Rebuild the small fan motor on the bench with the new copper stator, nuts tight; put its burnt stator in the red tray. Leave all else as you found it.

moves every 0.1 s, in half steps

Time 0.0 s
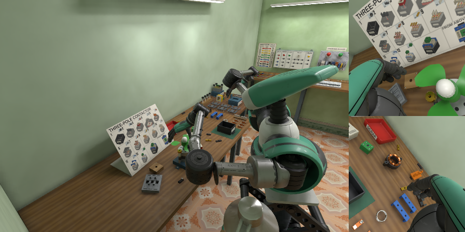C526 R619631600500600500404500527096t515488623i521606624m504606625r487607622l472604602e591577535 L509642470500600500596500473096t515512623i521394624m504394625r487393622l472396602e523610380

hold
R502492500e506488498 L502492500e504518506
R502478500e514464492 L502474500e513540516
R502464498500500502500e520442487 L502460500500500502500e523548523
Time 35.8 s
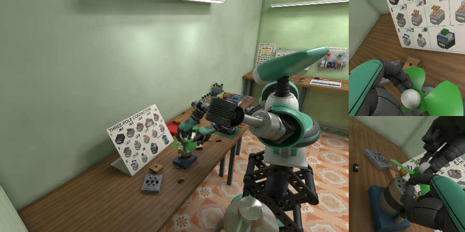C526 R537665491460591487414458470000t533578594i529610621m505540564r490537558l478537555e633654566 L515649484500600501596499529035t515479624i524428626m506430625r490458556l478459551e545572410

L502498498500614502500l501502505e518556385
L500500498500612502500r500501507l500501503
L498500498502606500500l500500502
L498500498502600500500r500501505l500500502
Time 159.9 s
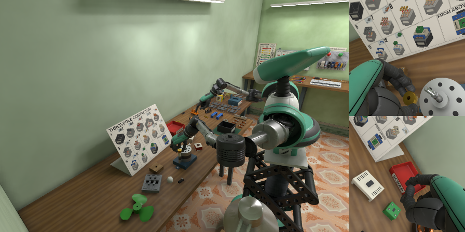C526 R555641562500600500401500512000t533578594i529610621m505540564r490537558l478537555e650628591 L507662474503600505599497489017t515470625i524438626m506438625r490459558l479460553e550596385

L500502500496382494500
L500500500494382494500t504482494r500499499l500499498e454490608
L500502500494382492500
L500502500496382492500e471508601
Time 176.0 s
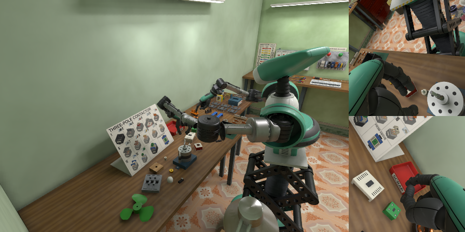C526 R555641562500600500401500512000t533578594i529610621m505540564r490537558l478537555e650628591 L515646493499600500400500492022t515472624i524435625m507435625r490460566l479461560e537599427

L554558508498584500500e503518542
L542550505498568500500e503510532
L524530503500538500500e501502518
L510510502500514498500
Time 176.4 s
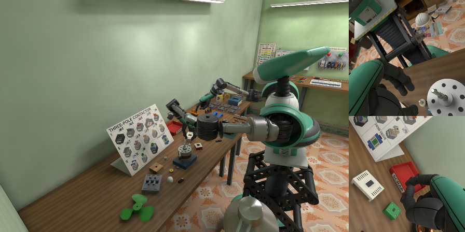C526 R555641562500600500401500512000t533578594i529610621m505540564r490537558l478537555e650628591 L522654494499600500405499531022t515472624i524435625m507435625r490460566l479461560e538601433

hold
hold
L500520498500498500500
L500542498
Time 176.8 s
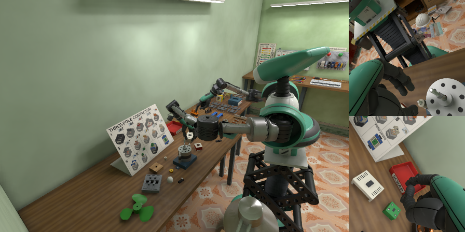C526 R555641562500600500401500512000t533578594i529610621m505540564r490537558l478537555e650628591 L522657493500600500405500531022t515472624i524435625m507435625r490460566l479461560e538602434

L500548498500498502500
L500540500
L500532500
L500526500
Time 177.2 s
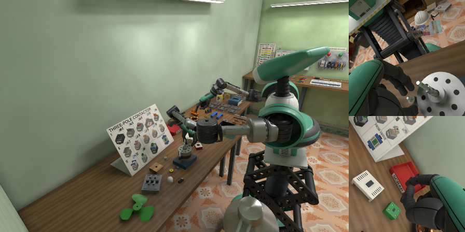C526 R555641562500600500401500512000t533578594i529610621m505540564r490537558l478537555e650628591 L522665493499600500405500531022t515472624i524435625m507435625r490460566l479461560e538606434

L500514500
L500504500
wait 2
Lt500495500i500504500m500504500
hold
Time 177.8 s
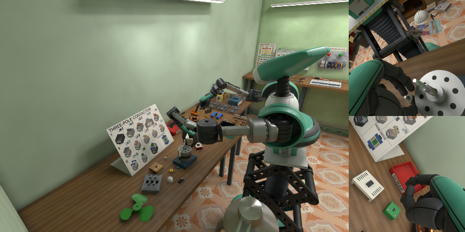C526 R555641562500600500401500512000t533578594i529610621m505540564r490537558l478537555e650628591 L522667493499600500405499531018t515469624i524437625m507437625r490460566l479461560e538607434

Lt500495500i500505500m500505500
Lt500495500i500505500m500505500
Lt500495500i500505500m500505500
Lt500495500i500505500m500505500
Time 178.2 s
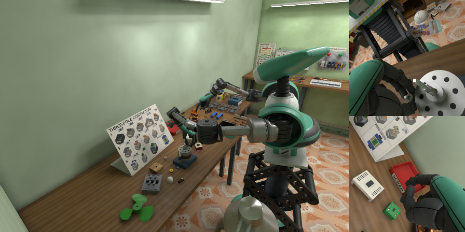C526 R555641562500600500401500512000t533578594i529610621m505540564r490537558l478537555e650628591 L522667493499600500405499531008t515465625i524442626m507442626r490460566l479461560e538607434

Lt500500499i500505500m500499500
Lt501495498i499502499m500502499r500500499l500500499
Lt501490497i499502499m499504498r500500497l500500498
Ll501500497
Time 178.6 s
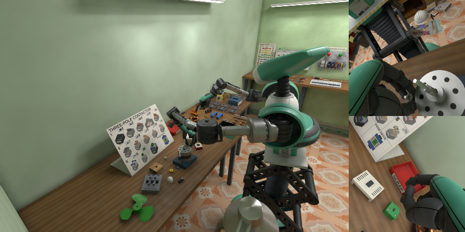C526 R555641562500600500401500512000t533578594i529610621m505540564r490537558l478537555e650628591 L522667493499600500405499531007t515464624i524443626m506442625r490460565l479461558e538607434

Lt501493498i499502499m500503499r500500497
Li499503499r500500497l501500497
Lr500500497
Lr500500497l500500498
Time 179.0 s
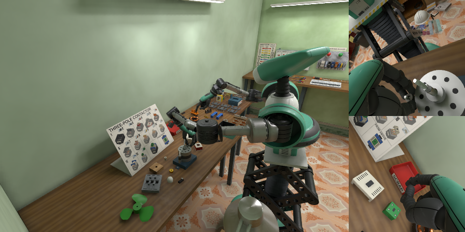C526 R555641562500600500401500512000t533578594i529610621m505540564r490537558l478537555e650628591 L522667493499600500405499531007t515464624i524443626m507442626r490460561l479461555e538607434

hold
L502486498
L502464498r500499499l500499499e498480496
L498442500500494500500e498470496
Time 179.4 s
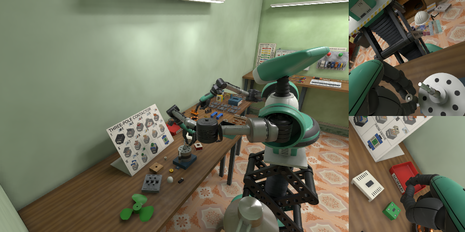C526 R555641562500600500401500512000t533578594i529610621m505540564r490537558l478537555e650628591 L522664493499600500405499531007t515464624i524443626m507442625r490460560l479461554e538605433

L492432504500488500500e500470498
L476446515500464500500r500499499l500499499e500482504
L453476532500430498500e500496514
L435502542500406498500e502508512
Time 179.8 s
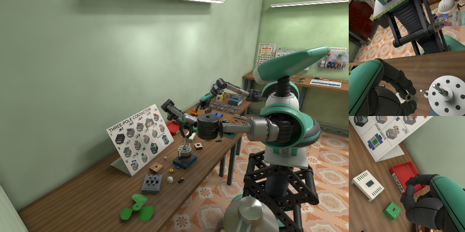C526 R555641562500600500401500512000t533578594i529610621m505540564r490537558l478537555e650628591 L515654498500600499400500495007t515464624i524443626m507442626r490459559l478459553e538601434

L428516547500398500500t500493498m499504498r500499499e500514510
L429538544502398500500t500492498e500520498
L433568542502404502500t501491498i499504499r500499498l500499499
L449584534502424502500i499504498
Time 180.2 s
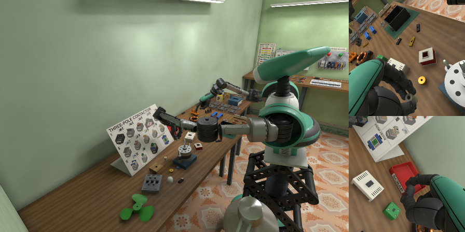C526 R555641562500600500401500512000t533578594i529610621m505540564r490537558l478537555e650628591 L501664506500600499426499433006t515464624i523443626m506442625r490458557l478458552e538605436

L469582521502454502500l500499499
L484560511500480502500
L496530504500494502500
hold
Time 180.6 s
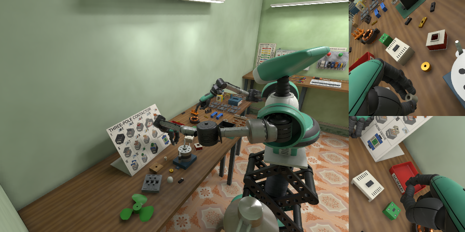C526 R555641562500600500401500512000t533578594i529610621m505540564r490537558l478537555e650628591 L499674509500600499436499423006t515464625i523443625m506442625r490457557l478458552e539611437

Lt500495498i500503499m500503499
Lr500500501l501501501
L500510498
L500530498502500502500
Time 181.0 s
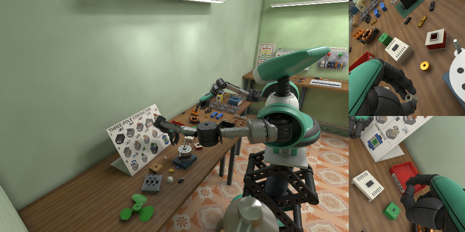C526 R555641562500600500401500512000t533578594i529610621m505540564r490537558l478537555e650628591 L499675508500600499436499423007t514464624i524443625m506442625r490458558l479459552e539612436

L502544500
L500550500502500502500
L500544500
L500536500
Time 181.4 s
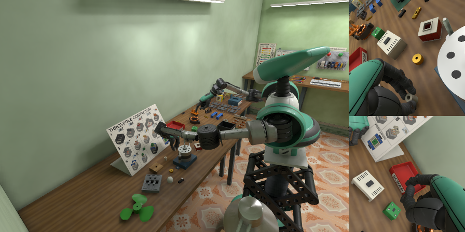C526 R555641562500600500401500512000t533578594i529610621m505540564r490537558l478537555e650628591 L499685508499600500436499423007t514464624i524443625m506442625r490458558l479459552e540616438

L500522500
L500510500
hold
hold
hold
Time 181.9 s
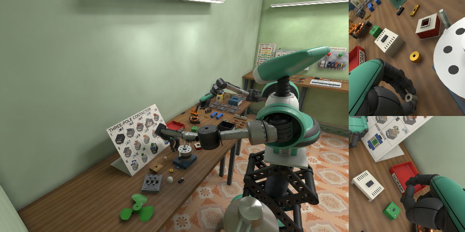C526 R555641562500600500401500512000t533578594i529610621m505540564r490537558l478537555e650628591 L499687508499600500436499423007t514464624i524443625m506442625r490458558l479459552e541618439

Lt500497499i500501499m500501499
Lt501500500i500500501m500501500
L500498500t500501500i500499500m500499500
Lt500502500i500498500m500498500
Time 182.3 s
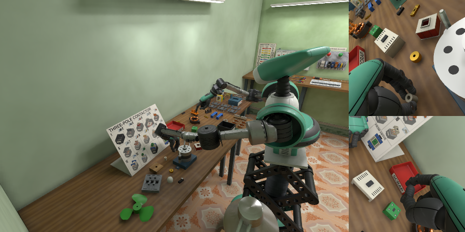C526 R555641562500600500401500512000t533578594i529610621m505540564r490537558l478537555e650628591 L499687508499600500436499423009t515466624i524442625m506442625r490458558l479459552e541618439

Lt500502500i500497500m500497500
Lt500503500i500497500m500497500
Lt500508500i500492500m500492500r500501502l500501502
Lt500511500i500490500m500489500r500502504l500502503
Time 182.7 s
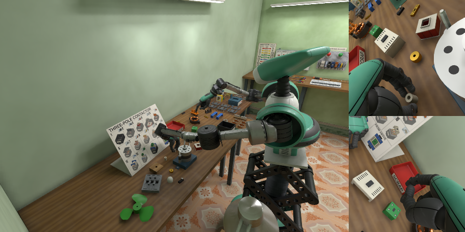C526 R555641562500600500401500512000t533578594i529610621m505540564r490537558l478537555e650628591 L499687508499600500436499423017t514469624i524438625m506437625r490458558l479459553e541618439

Li500491500r500500504l501502503
Lr500500504l501502503
Lr499500503
Ll500500502
Lr500500502
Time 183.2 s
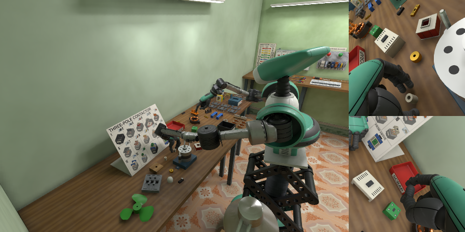C526 R555641562500600500401500512000t533578594i529610621m505540564r490537558l478537555e650628591 L499687508499600500436499423035t514478624i524429625m506428625r490459564l479462558e541618439

Lr500500502l500500501
L502484498l500500501e494486492
L502456498r500501501e489472482
L502424496500496500500l500499501
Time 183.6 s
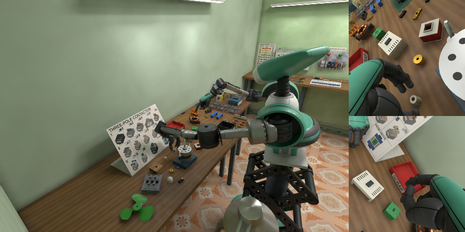C526 R555641562500600500401500512000t533578594i529610621m505540564r490537558l478537555e650628591 L499681508499600500437499423035t514478624i524429625m506428625r490459566l478462559e540615437

L508402492500490500500
L513392480500478500500
L521392465500460498500e494444392
L528400449500442498500e508442370
